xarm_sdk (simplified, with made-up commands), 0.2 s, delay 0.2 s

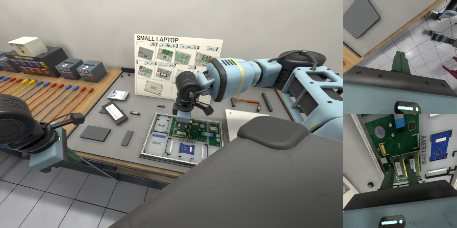R 423 -245 36, 0 0 -100, -73 68 0, 32. L 464 146 95, 0 0 -100, -100 0 0, 0. Base. Head -32 50. Camera 191 -41 473, 55 -34 -77, -53 -85 0
right.set_servo_cartesian([422.6, -244.7, 36.1, 179.9, 0.1, -132.7])
right.set_gripper_position(248)
left.set_servo_cartesian([463.7, 146.0, 94.9, -179.9, 0.1, -89.9])
left.set_gripper_position(0)
base.move(0.0, 0.0, 0.0)
head.move(-31.9, 49.9)

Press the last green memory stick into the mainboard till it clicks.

right.set_servo_cartesian([423.5, -245.4, 41.0, 179.9, 0.1, -132.7])
right.set_gripper_position(1)
left.set_servo_cartesian([463.7, 145.8, 95.2, -179.8, 0.1, -89.9])
left.set_gripper_position(39)
